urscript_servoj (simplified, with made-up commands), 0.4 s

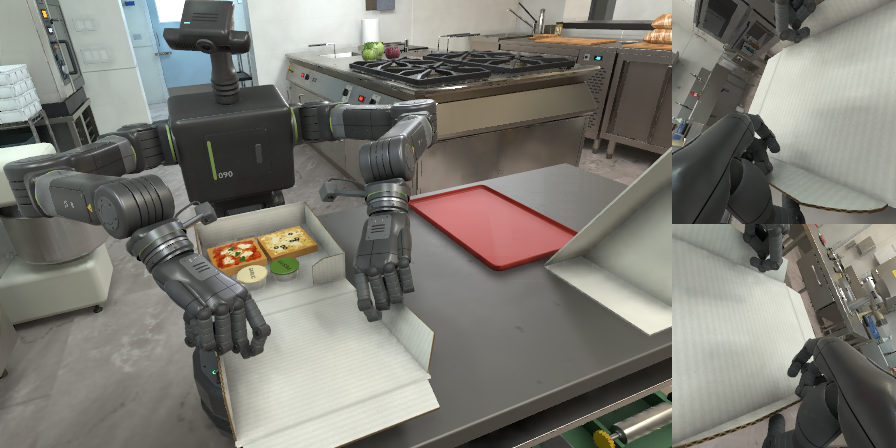R joints 109 26 -89 62 87 -49 -12, 747 -115 899, 28 -9 -96, 68 72 13, 29, tips 17 16 107, 17 77 108, 6 44 74, -10 40 66, -21 39 59. L joints 111 27 -93 67 82 -48 -1, 737 110 891, 27 11 -96, -73 67 -13, 28, tips 16 -18 106, 16 -77 107, 6 -44 74, -10 -40 66, -21 -39 59. Torso joints 146. Base. Camera 1168 -98 1279, -85 28 -46, 34 94 -6
right: servoj([1.9067, 0.4504, -1.5595, 1.0883, 1.5187, -0.8559, -0.2157])
right: rq_move(178)
right: set_thumb([0.017, 0.016, 0.107])
right: set_index([0.017, 0.077, 0.108])
right: set_middle([0.006, 0.044, 0.074])
right: set_ring([-0.010, 0.040, 0.066])
right: set_little([-0.021, 0.039, 0.059])
left: servoj([1.9296, 0.4639, -1.6220, 1.1755, 1.4255, -0.8428, -0.0186])
left: rq_move(181)
left: set_thumb([0.016, -0.018, 0.106])
left: set_index([0.016, -0.077, 0.107])
left: set_middle([0.006, -0.044, 0.074])
left: set_ring([-0.010, -0.040, 0.066])
left: set_little([-0.021, -0.039, 0.059])
set_torso([0.146])
set_base([0.000, 0.000, 0.0000])

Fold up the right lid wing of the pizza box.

right: servoj([1.9056, 0.4547, -1.5562, 1.0896, 1.5194, -0.8533, -0.2054])
right: rq_move(180)
right: set_thumb([0.016, 0.017, 0.107])
right: set_index([0.016, 0.077, 0.108])
right: set_little([-0.021, 0.039, 0.060])
left: servoj([1.9278, 0.4627, -1.6216, 1.1724, 1.4271, -0.8438, -0.0233])
left: rq_move(182)
left: set_thumb([0.016, -0.016, 0.105])
left: set_index([0.016, -0.077, 0.108])
left: set_little([-0.020, -0.039, 0.060])
set_base([0.000, 0.000, 0.0001])
